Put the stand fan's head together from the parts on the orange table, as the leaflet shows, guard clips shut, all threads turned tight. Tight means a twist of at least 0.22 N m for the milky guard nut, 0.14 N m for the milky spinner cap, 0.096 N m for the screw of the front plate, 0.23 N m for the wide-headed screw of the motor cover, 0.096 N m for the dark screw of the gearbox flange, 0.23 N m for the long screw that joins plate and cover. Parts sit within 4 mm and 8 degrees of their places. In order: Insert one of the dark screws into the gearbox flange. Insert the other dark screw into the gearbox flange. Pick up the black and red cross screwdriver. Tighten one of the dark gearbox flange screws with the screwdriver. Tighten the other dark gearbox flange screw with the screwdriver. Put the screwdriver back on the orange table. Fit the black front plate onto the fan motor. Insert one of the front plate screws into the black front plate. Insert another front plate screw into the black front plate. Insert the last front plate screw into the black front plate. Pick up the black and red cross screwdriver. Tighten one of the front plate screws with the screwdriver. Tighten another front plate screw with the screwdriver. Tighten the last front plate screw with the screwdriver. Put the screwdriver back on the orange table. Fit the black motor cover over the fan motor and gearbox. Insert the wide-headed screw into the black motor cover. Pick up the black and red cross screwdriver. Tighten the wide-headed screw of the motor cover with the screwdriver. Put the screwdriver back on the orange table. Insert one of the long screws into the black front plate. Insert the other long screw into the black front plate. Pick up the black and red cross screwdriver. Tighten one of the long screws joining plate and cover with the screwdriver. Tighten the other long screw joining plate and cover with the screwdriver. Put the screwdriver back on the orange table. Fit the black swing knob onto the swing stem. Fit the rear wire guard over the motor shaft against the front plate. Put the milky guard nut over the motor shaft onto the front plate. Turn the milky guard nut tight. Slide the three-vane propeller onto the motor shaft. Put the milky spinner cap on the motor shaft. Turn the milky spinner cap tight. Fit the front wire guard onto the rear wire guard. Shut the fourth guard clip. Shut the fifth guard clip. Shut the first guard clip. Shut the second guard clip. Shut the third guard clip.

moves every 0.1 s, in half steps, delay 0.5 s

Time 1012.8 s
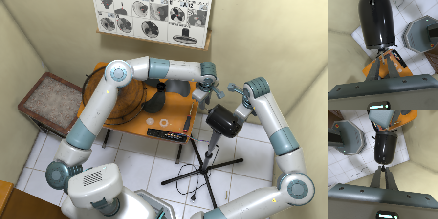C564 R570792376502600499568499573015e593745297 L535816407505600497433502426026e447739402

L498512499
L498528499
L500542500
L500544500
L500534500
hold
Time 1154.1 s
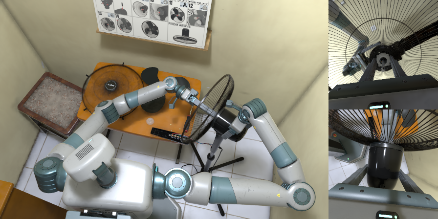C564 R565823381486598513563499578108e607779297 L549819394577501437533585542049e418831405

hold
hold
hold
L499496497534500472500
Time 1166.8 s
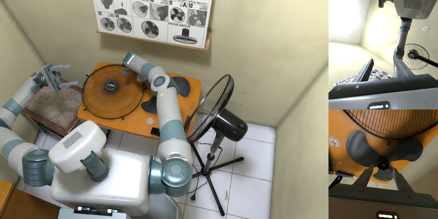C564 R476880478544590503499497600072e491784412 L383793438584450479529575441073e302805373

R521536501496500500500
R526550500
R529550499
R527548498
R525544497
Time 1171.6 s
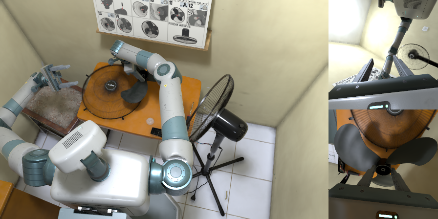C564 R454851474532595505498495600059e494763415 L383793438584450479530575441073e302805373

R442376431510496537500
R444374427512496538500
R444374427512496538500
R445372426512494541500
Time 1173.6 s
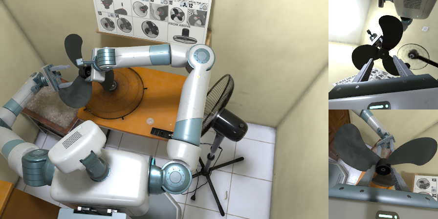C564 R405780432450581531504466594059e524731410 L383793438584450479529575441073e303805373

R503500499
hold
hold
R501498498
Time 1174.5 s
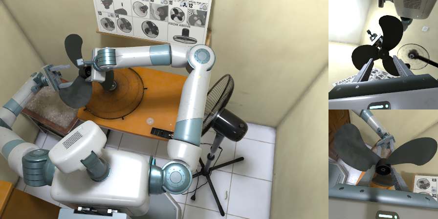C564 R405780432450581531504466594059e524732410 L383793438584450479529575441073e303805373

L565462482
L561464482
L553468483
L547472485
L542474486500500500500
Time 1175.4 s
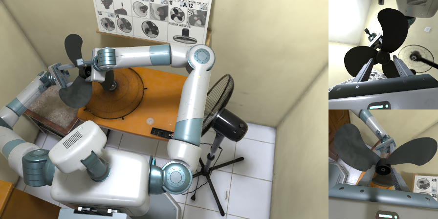C564 R405780432450581531504466594059e524732410 L397786434583449478529574440073e303806373

hold
hold
L505498496500500500460
L505498496500500500460
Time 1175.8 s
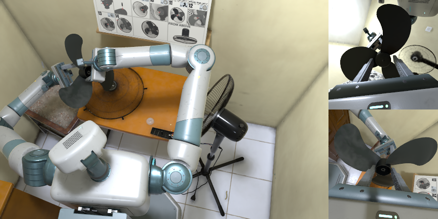C564 R405780432450581531505466594059e524732410 L400784434583449478530574440073e304806374

L505498496500502500460
L502496497502502501490
L502496497502502501490
L505496496502500501490
L505498496
hold
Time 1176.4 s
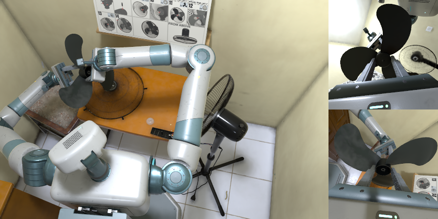C564 R406780432450581531504467594059e524731410 L400784433583449479530574440058e304806374

hold
hold
hold
R500498496499500502519
hold
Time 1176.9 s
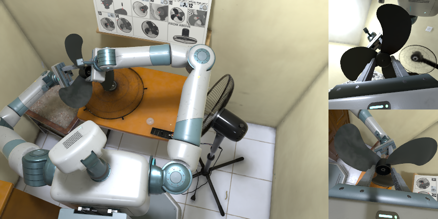C564 R406780432450581531504466594059e524731410 L400784433583449478530574440058e304806374

hold
hold
hold
hold
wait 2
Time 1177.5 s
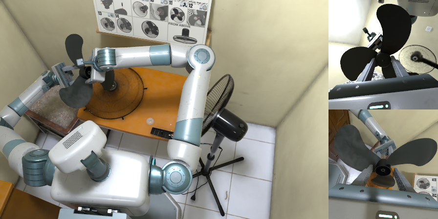C564 R405780432450581531505467594078e524732410 L401784433583449478529575440058e304806374

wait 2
R524466484
R550434472500500500503
R582418466501506498500 L502496497
R610424467498512496508
R630442473496518495500e599462451
R642458480492522495505e607472446
R651468485493526493500e610478441
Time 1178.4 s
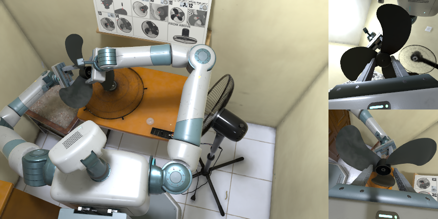C564 R408776431450581531505467594078e527730409 L400784434583449478530574440058e304806374

R652474487491528492504e610484437
R655476486491528492500e606488432
R654480483491528492505e604494428
R655480481491526492500e603498423
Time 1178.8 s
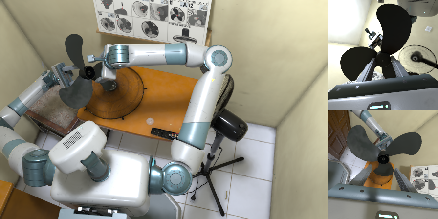C564 R426766426454582534512468594091e542723401 L400784433583449478529575440058e304806374

R654482476491526492505
R655482474491524492500
R654484469491524492505
R653488466490522494500
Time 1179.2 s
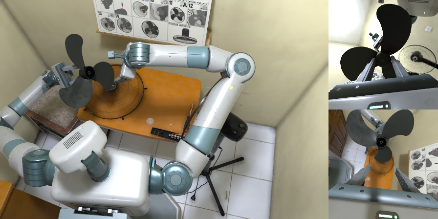C564 R453762424463585536526472592100e559720391 L400784433583449478529574440058e304806374

R653490463490522494505e588522404 L509500496500502500500
R652492460490520494500e583524401 L552510488502506504500
R650492459490520494505e577526399 L602522476507512507500
R650494457490520494500e570532400 L641532467511516512500
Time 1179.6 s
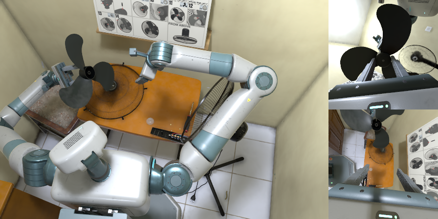C564 R474760421470588537536475590110e574721377 L400784433583449478529575440058e304806374

R650494457490520494505e564536401 L660538463515518514500
R649496454490520494500e558536399 L665538462517518515500
R647500450489518495500 L665538459517516515500
R643506445489518495500 L663538458517516515500
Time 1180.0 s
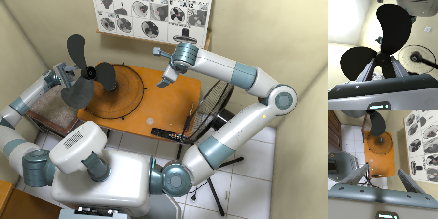C564 R497758415476590535545478587120e588725361 L406785432584451475527576440058e306807376

R640514439489516495503 L663540458517514515500
R633524430488514497500 L663540458518514516500
R628532424488510497500 L663538458518514516500e610500566
R624540419487508499500 L662538455518512516500e613494564
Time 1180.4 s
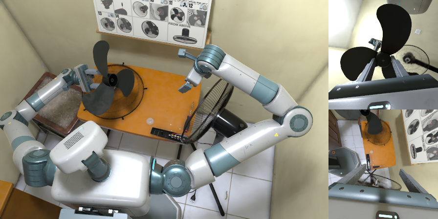C564 R521758409482593533554482582125e598731345 L432791427584459463515582445058e320812387

R616548417485506498500 L661538454518512516500
R608562417484506499500 L660538451520510517500
R596576421484506499500 L660540451520510517500
R579596429486504500500 L660540451522510518500
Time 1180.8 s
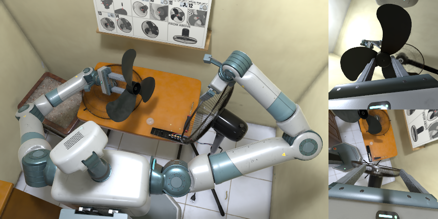C564 R543761399485595528560486579128e605740328 L458798420583470453504588452058e336814397

R560614441486502500500 L658538450523510517500
R540626454488502500500 L658538450524508518500
R523630467490502501500e494536435 L649536454523506517500
R506626483 L607526465519504512500
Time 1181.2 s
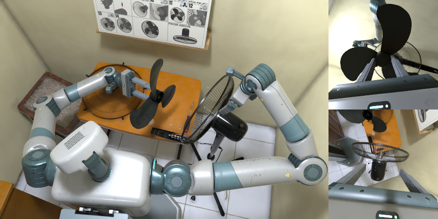C564 R563772385486597520562493578128e607750310 L487805412581485444492592463058e355812406

R493614496 L560514479
R489578503
R490542501
hold
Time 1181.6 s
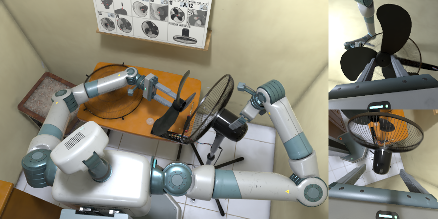C564 R569790378485598514563498577128e607757296 L509811405579497439483595473058e377808412

hold
hold
hold
hold
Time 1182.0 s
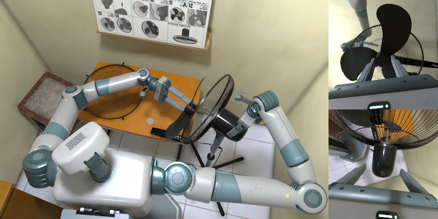C564 R569804378485598513563500577128e607759292 L516813403579503439480595478058e384807413

hold
R496496500 L496498500
R492496502 L493498500
hold
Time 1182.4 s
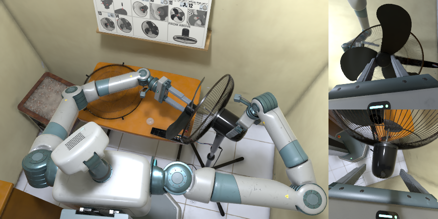C564 R569805378485598513564499577128e606759291 L517813403579503439480595478058e384807413

hold
hold
L497496498
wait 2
R494522501500498500500 L514506511
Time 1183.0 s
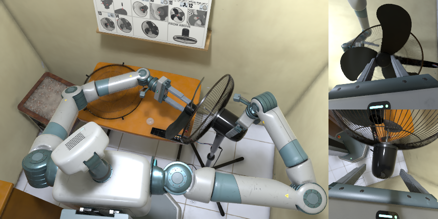C564 R568805379485598513564499577128e607759292 L516813403579503439480595478058e383807413

R491546504 L532514525
R488564504 L546522536
R489570507 L551524539
R487570506 L548520532
R487566506 L543516522
R488548504 L529508511
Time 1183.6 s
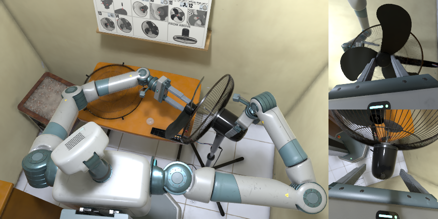C564 R567809379485598513563500578128e607759292 L519814406579503438480596478058e386807413

hold
L504500500
hold
hold
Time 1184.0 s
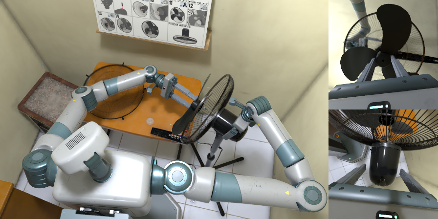C564 R566819381485598512563500578128e607759293 L526818410579503438480595478058e398807412

hold
hold
hold
R499498497
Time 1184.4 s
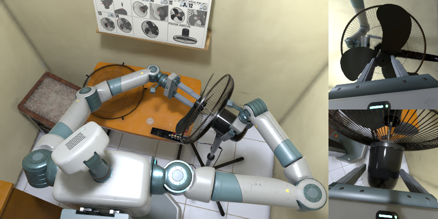C564 R565823381485598513563500578128e607759293 L528818411579503439480595478058e400806412

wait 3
R498498499500500500460
R498498499500500500460
R497498498500500500460
R498498496500500500490
R498498496500500500490
R498498496500500500490
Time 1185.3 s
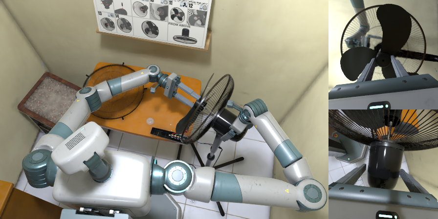C564 R566823381485598513563499578108e607759293 L528818411579503439480595478058e400806412

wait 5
L503496495498502499500
L510496492498504499500
hold
hold
hold
hold
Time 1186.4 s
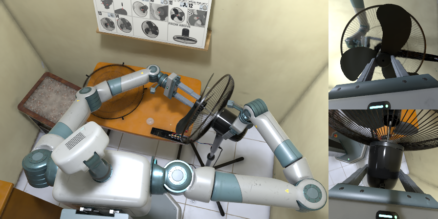C564 R566823381485598513563499578108e607759293 L528818411579503439480595478058e401806412

hold
hold
L499496497
hold
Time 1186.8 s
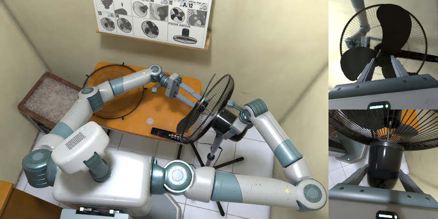C564 R566823381485598513563499578108e607759293 L529818411578502437479595478058e403806411

hold
L498496496
hold
hold
hold
L498498496
L500500496
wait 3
L501496494
L505496492
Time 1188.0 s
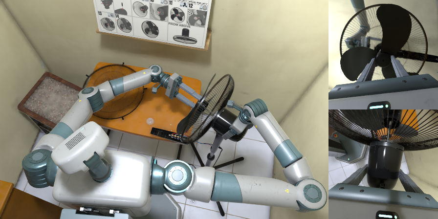C564 R566823381485598513563499578108e607759293 L530818410578502437479595478058e403806411

L508496486e514492497
Re501506506 L511496486e514490497
L512496484e515494495
hold
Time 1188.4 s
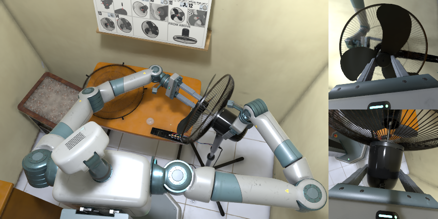C564 R566823381485598513563499578108e607759293 L530819410578502437480595478058e403806411

hold
R494498499
hold
hold
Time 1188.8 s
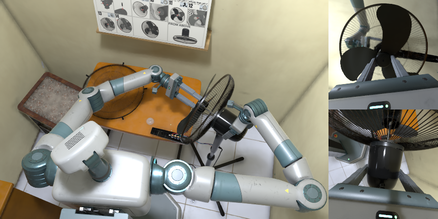C564 R566823381485598513563499577108e606759292 L530819410578502437480595478058e404805411

L510498485
hold
hold
hold
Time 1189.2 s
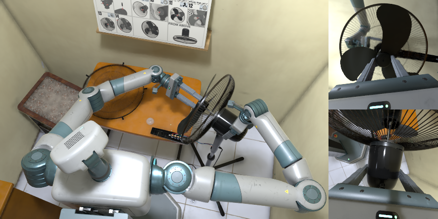C564 R566823381485598513563500577108e606760292 L530818410578502437480595478058e404805411

hold
hold
hold
hold
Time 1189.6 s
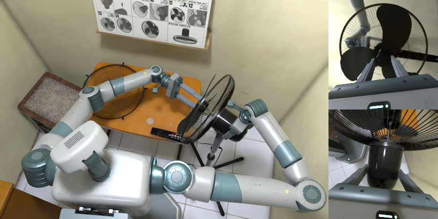C564 R566823381485598513564500577108e606760292 L530819410578502437480595478058e404805411

hold
hold
hold
hold
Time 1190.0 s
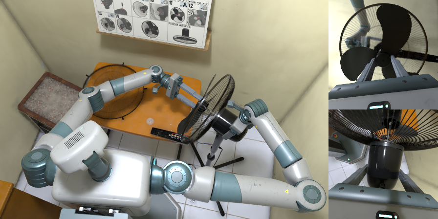C564 R566823381485598513564500577108e606760292 L530819410578502437480595478058e404805411

hold
hold
hold
hold
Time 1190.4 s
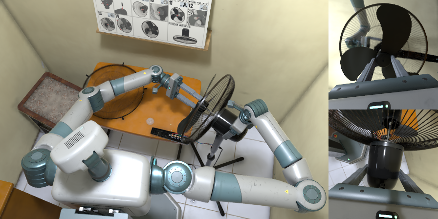C564 R566823381485598513564500577108e606760292 L530819410578502437480595478058e404805411

hold
hold
hold
hold
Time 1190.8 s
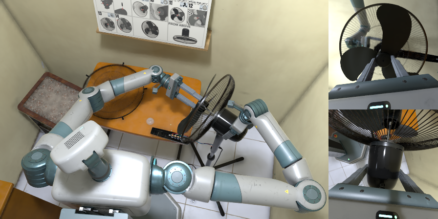C564 R566823381485598513564500577108e606760292 L530819410578502437480595478058e404805411

hold
L502496489
L497496493
L492496497
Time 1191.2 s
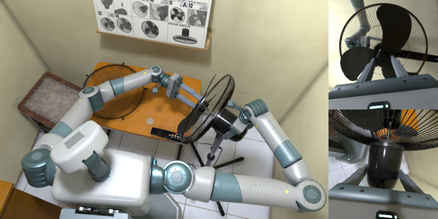C564 R566823381485598513564500577108e606760292 L530819410578502437480595478058e404805411

L488496500
hold
hold
L496496500
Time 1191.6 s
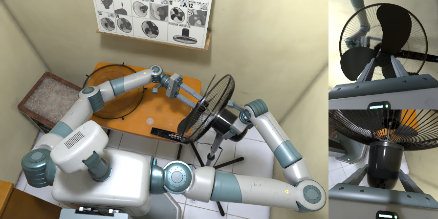C564 R566823381485598513563500577108e607760292 L530819410578502437480595478058e404805411

hold
hold
hold
hold
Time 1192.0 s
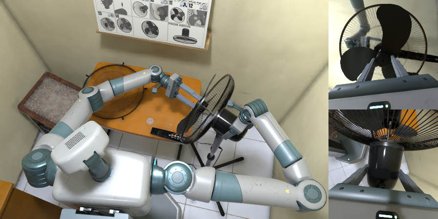C564 R566823381485598513563499577108e607760293 L529819410578502437479595478058e403805411

L499496497
hold
hold
L499496494
L500496493
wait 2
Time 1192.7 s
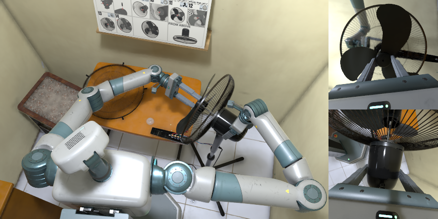C564 R566823381485598513563499577108e607760293 L529819411578502437479595478058e403805411

hold
L500498496
hold
L501498494
L503498492
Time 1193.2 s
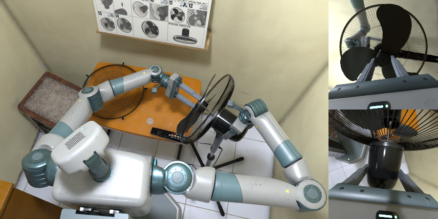C564 R566823381485598513563499577108e607760293 L530818410578502437479595478058e403805411

hold
hold
hold
hold
L507498488
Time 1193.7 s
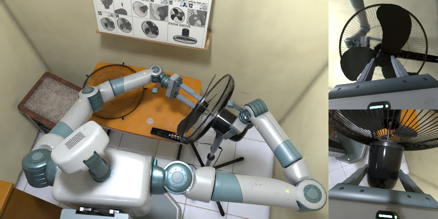C564 R566823381485598513563499577108e607760293 L530819410578502437479595478058e403805411

L516498482
L525498475
L527498472
L527498472
L526498474
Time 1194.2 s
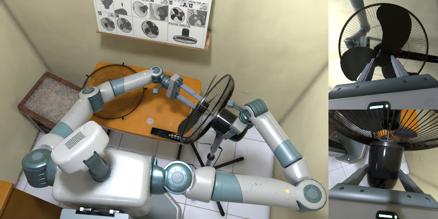C564 R566823381485598513563499577108e607760293 L531819409578502437480595478058e404806411

L522498476
L517498480
hold
L504498490
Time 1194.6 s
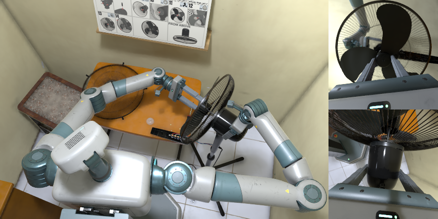C564 R566823381485598513563499577108e607760293 L535819406578502437480595478058e407806410

hold
hold
R494498499 L503498492
R493496500 L506498490
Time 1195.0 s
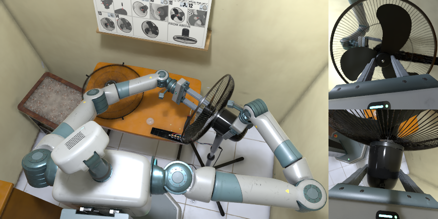C564 R566823381485598513563499577108e607760293 L538819403578502437480595478058e409807409

R492496502 L508498486
R489496503 L512498484
R488496504 L514498481
R487496506 L517498480
R484496507 L519498477
hold
L520498475
